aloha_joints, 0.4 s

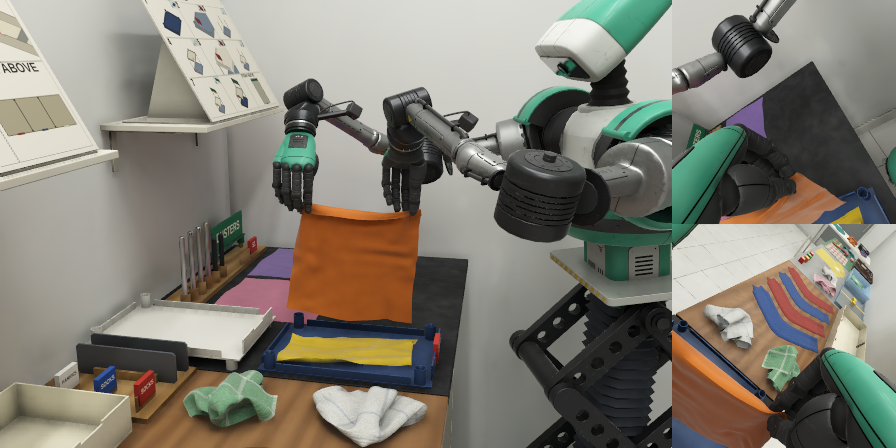R joints 78 19 -43 69 82 -93 -41, 575 -58 275, 0 -2 -100, 14 99 -1, 0, tips 17 36 124, 21 50 125, 4 45 125, -12 47 122, -27 49 109. L joints 92 37 -73 111 108 -71 -24, 378 -23 275, -1 -1 -100, 13 99 -1, 0, tips 17 -50 124, 21 -64 125, 4 -59 126, -13 -56 122, -27 -58 110. Torso joints 269. Base. Camera 582 1177 556, -5 -97 -25, -100 5 0
[1.614, 0.649, -1.276, 1.929, 1.892, -1.232, -0.427, 0.00, 0.017, -0.050, 0.124, 0.021, -0.064, 0.125, 0.004, -0.059, 0.126, -0.013, -0.056, 0.122, -0.027, -0.058, 0.110, 1.370, 0.340, -0.745, 1.197, 1.431, -1.627, -0.722, 0.00, 0.017, 0.036, 0.124, 0.021, 0.050, 0.125, 0.004, 0.045, 0.125, -0.012, 0.047, 0.122, -0.027, 0.049, 0.109, 0.269, 0.000, 0.000, 0.000]

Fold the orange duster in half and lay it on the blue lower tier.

[1.581, 0.779, -1.235, 1.913, 1.962, -1.306, -0.579, 0.00, 0.016, -0.063, 0.119, 0.020, -0.056, 0.123, 0.004, -0.054, 0.123, -0.013, -0.056, 0.122, -0.027, -0.058, 0.110, 1.436, 0.186, -0.786, 1.027, 1.371, -1.561, -0.714, 0.00, 0.016, 0.046, 0.120, 0.020, 0.039, 0.121, 0.004, 0.042, 0.123, -0.013, 0.047, 0.122, -0.027, 0.049, 0.109, 0.269, 0.000, 0.000, 0.000]
